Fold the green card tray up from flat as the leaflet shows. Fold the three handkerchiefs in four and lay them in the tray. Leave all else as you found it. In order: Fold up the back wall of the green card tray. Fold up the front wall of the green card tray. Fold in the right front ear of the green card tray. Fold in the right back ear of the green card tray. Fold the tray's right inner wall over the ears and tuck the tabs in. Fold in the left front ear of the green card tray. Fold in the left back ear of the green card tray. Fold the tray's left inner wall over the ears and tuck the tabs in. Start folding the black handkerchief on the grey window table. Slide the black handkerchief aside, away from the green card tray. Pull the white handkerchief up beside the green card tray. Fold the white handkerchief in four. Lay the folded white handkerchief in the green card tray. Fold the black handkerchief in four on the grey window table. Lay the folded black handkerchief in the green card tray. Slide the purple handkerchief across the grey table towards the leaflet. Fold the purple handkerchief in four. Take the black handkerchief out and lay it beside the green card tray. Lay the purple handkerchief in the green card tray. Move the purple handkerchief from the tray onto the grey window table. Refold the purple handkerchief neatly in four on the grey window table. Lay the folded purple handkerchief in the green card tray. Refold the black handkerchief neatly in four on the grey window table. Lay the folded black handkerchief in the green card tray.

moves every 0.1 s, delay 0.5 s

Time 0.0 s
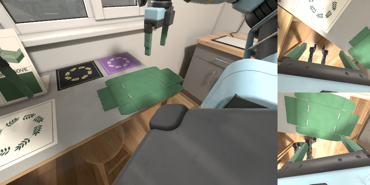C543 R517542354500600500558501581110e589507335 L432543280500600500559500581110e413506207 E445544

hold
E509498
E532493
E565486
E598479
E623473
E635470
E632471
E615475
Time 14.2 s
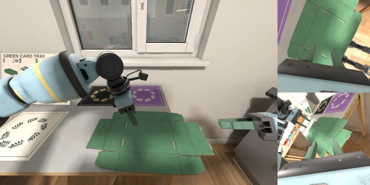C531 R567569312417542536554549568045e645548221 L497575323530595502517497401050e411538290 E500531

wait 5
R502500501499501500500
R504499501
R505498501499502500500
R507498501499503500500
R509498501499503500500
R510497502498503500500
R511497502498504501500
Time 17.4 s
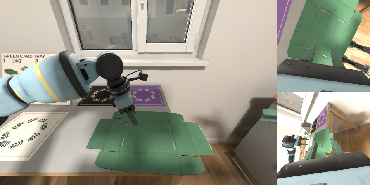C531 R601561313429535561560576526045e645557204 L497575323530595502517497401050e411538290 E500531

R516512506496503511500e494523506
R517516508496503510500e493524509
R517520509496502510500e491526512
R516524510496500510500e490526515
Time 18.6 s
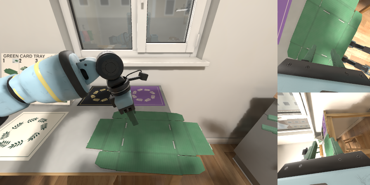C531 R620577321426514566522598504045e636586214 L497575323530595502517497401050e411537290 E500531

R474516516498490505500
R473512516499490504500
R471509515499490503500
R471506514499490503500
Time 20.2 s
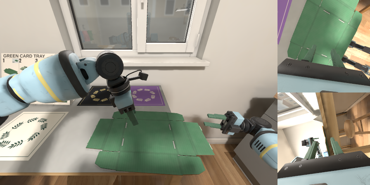C531 R583597345402498519498600499045e611591262 L497575323530595502517497401050e411537290 E500531

R494497502500497499500
R497498501
R499500500
R500500500
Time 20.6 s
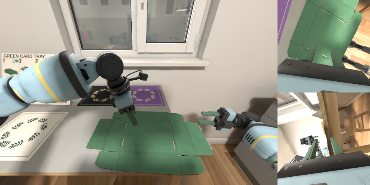C531 R577595347401499510499600499045e607587268 L497575323530595502517497401050e411537290 E500531

hold
hold
hold
R500500500
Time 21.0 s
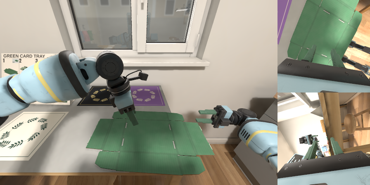C531 R574594347400500506500600500045e606585271 L497575323530595502517497401050e411537290 E500531

R499500500
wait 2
R496502501500500500497 L500505500501503499497
R491503501500500500493 L499511501501506498494
R485505501 L498519502501510498500
R482505501500500501494 L499524503502512498496
R481506501 L499527503502512498500
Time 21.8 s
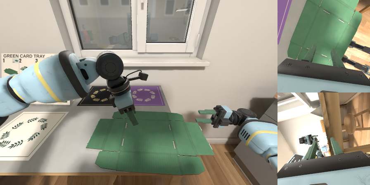C531 R574594347400500506500600500045e606585271 L497575323530595502517497401050e411537290 E500531

R481506501 L498527502502510498500
R485505501 L499524502
R489503501 L499520501501502500500
L500511500
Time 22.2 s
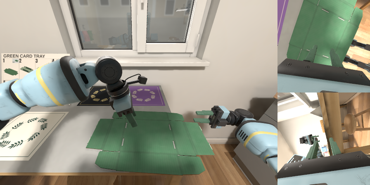C531 R570595348400500506500600500038e605587270 L496580323532595500508497400044e410541290 E500531

R498500500501500500497 L500504500500500500500
R500500500 L500500500
R500500500500500500500
hold
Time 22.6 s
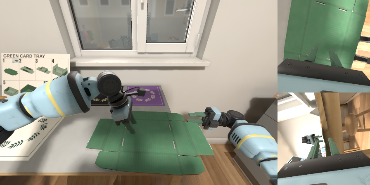C531 R563597348400499506499600500032e602591269 L496591324535594498494500400040e409549290 E500531

hold
hold
L500501500
L500503500
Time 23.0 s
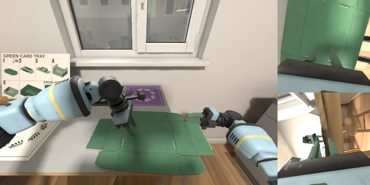C531 R561598348400499506499600501029e602591269 L496594324535594498493500400040e409550290 E500531

L500506500
L500506500
L500506500
L500506500
L500507500
L500506500
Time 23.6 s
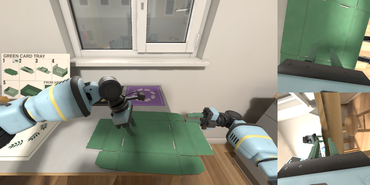C531 R561598348400499506499600500029e602591269 L496594324535594498494500400040e409551290 E500531

L500506500
L500507500
hold
hold
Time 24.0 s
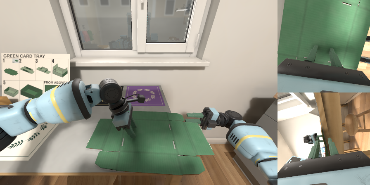C531 R561598348400499506499600500029e602591269 L496597324535594498494500400040e409552290 E500531

R495499501500500500497
R490498501500500500491 L500508500
R485499501 L500507500
R482500502500500500494
R482500502
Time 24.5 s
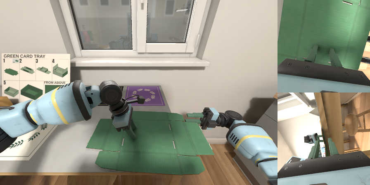C531 R561597348400499506499600500029e602591269 L496598324535594498494500400040e408553290 E500531

R485500501
R492501501
hold
hold
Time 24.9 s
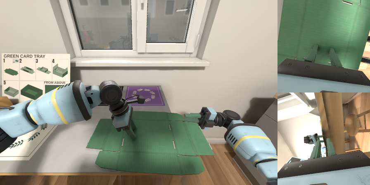C531 R557597349400499506499600500020e601593269 L496598324535594498494500400040e408553290 E500531

R500500501500500500493
hold
R500500500
hold
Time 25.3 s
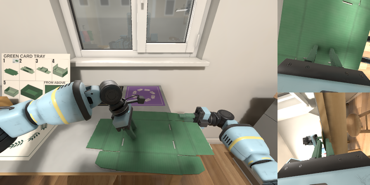C531 R551597349400499506499600500014e599595269 L496598324535594498494500400040e408553290 E500531

hold
hold
hold
hold
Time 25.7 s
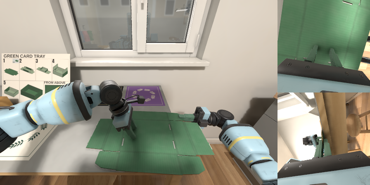C531 R551597349400499506500600500004e599595269 L496598324535594498494500400040e408553290 E500531

hold
hold
R500501502
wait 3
R500501500503500500500
R500500500506500499500
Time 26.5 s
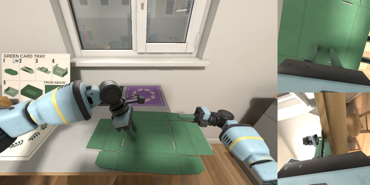C531 R551597349400499506499600500004e599595269 L496598324535594498494500400040e408553290 E500531

R500500501510499499500e502497501
R500499501514499499500
R500499501514498499500
R500498501513498499500 L500506500
R500497500514497499500
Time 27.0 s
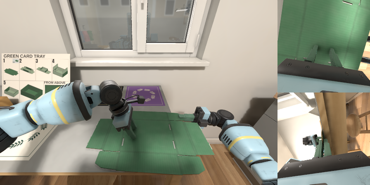C531 R551597349400499506500600502004e599595269 L496598324535594498494500400040e408553290 E500531

R500497500515497498500
R500496500515496498500
R500496500514496498500
R500496499514496498500
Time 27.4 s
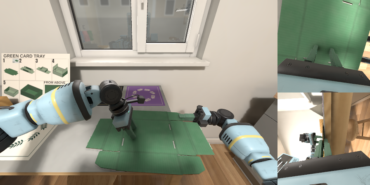C531 R551596349400500505501598520005e599593270 L496598324535594498494500400040e408553290 E500531

R500496499514497498500
R500496499514497498500
R501496498514496498500
R501496498515496497500
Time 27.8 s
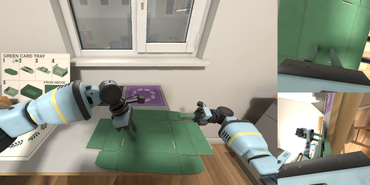C531 R551595349400503501503591540007e598591272 L496598324535594498494500400040e408553290 E500531

R500497498515496497500
R500497498514497497500
R500497498514497497500
R500497498514497496500
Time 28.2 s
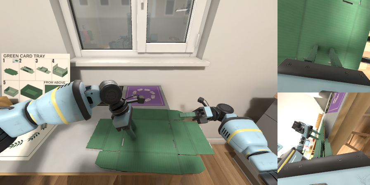C531 R551594348400507498504581558008e597590273 L496598324535594498494500400040e408553290 E500531

R500497497514497496500
R500498497514497496500
R500498497514497496500
R500498497514497496500e507497497
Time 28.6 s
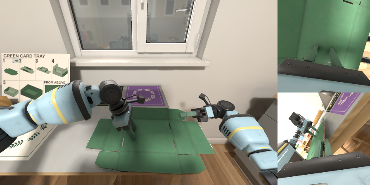C531 R551592348401512496505567574008e598589273 L496598324535594498494500400040e408553290 E500531

R500499497513497496500
R500500498509498497500
hold
R500500500
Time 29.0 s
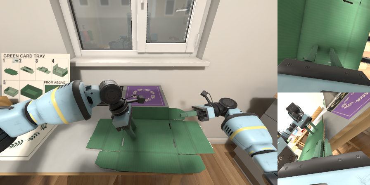C531 R551591346402518496506551586007e600589272 L496598324535594498494500400040e408553290 E500531

hold
R500500501501499500497
R500501501506499499500
R500502500512499497500
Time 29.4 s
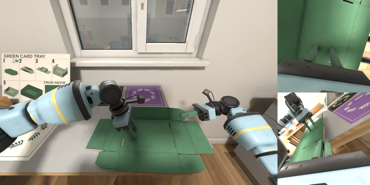C531 R551590345403524497506535594007e602589271 L496598324535594498494500400040e408553290 E500531

R501502499514499496504
R501500499514499495500
R501499499509500496500
R501500500504500498500
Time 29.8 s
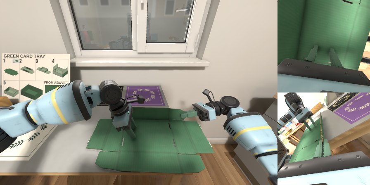C531 R551591345403524497505533594003e602589271 L496598324535594498494500400039e408553290 E500531

hold
hold
R500500499504500499500
R500499498509501499500
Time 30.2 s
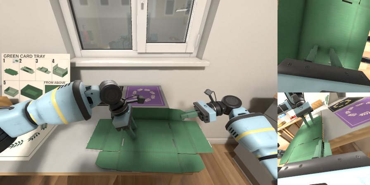C531 R551591345404529500505516598006e603591269 L496598324535594498494500400039e408553290 E500531

R501499497513501499500
R501498497515500499500
R500498497515499499500
R500499497515500499500 L500507499
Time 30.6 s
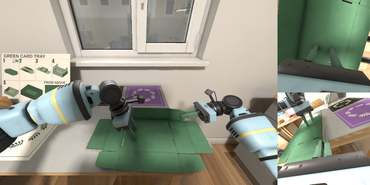C531 R551591344405530501505513599006e604591268 L496598324535594498494500400039e408553290 E500531

R500500497515500499500
R500500497515500499500
R500500497515499499500
R500500497515499499500
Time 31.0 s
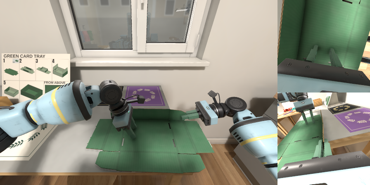C531 R551590343405531508506494600006e606594265 L496598324535594498493500400039e408553290 E500531

R500500497515500499500 L500507499
R500500497515500499500
R500500497515500499500
R500500497515500499500
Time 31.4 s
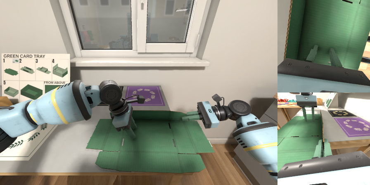C531 R551590341406530515506473596006e607597260 L496598324535594498493500400039e408553290 E500531

R499500497515500499500
R499501497515500499500 L500506500
R499501497515500500500
R499501497514500500500
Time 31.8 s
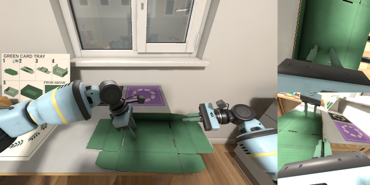C531 R551590340406527521506452588006e608600256 L496598324535594498493500400039e408553290 E500531

R499501498509499500500
hold
hold
R499499501494500500500
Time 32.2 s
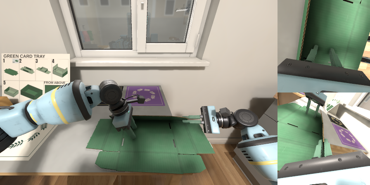C531 R551591338407524527505434575006e608604252 L496598324535594498493500400039e408553290 E500531

R499499502488500501510
R499499502484500501508
R499500502483500501507
R500500502482500501500 L500506500
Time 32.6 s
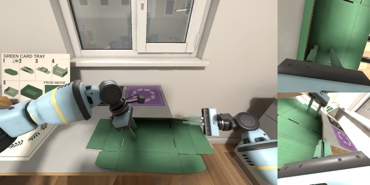C531 R551591338407521529504427568006e607606250 L496598324535594498493500400039e408553290 E500531

R500500502481500501505
R500500503481500501500e503488511
R500500504482500501504
R501500503482500501500
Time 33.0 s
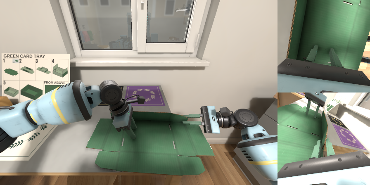C531 R551590338406524525505438578016e607604252 L496598324535594498493500400040e408553290 E500531

R500500503482500501503
R500500503483500501500
R500500503485500501500
R500500503489500501500
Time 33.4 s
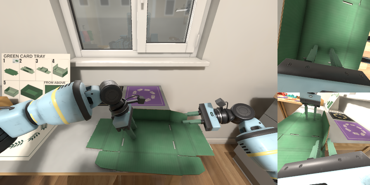C531 R551590339406529518506462592023e608599257 L496598324535594498493500400040e408553290 E500531

R500500502493500500500
R500500501496500500500
hold
hold
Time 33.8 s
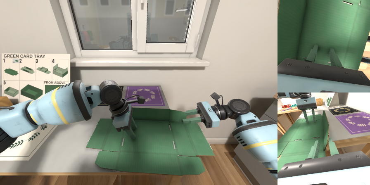C531 R551590341405531509506490599030e608595261 L496598324535594498493500400040e408553290 E500531

R499499502500500497500 L500505500
R499498504500501493503 L499504500
R498496506500501489500 L499503500
R496495506499500487500 L499502500500500501496
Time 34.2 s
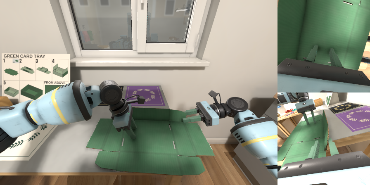C531 R551590341405531506506500600030e607594264 L496598324535594498493500400040e408553290 E500531

R494494506499500486500 L499501500
R492495506499500486500 L500501500500500500494
R487495505500500487500
R482496504500500488503 L500501500500500500495
